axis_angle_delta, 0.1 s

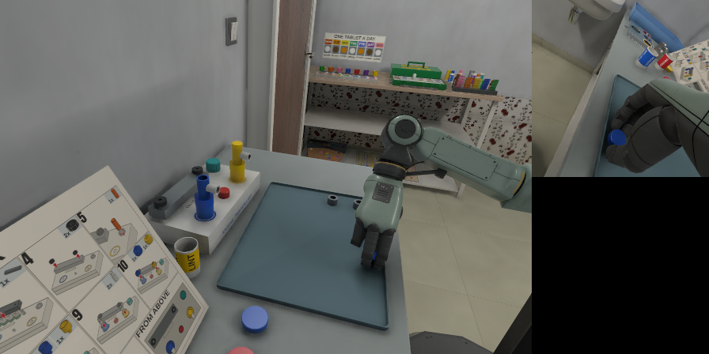R 400 29 825, 0 0 -100, 36 93 0, 24, tips 20 35 149, 31 78 150, 8 78 150, -13 48 80. Base. Camera 581 572 1291, 10 -87 -49, -99 -13 4

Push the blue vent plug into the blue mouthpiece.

position: 0.0 0.0 0.0; rotation: 0.09 0.13 0.99 0.1; gripper: 2.3; index: 0.0 -0.2 0.0; middle: 0.0 -0.1 0.0; ring: 0.0 0.0 0.0
base: 0.0 0.0 0.0
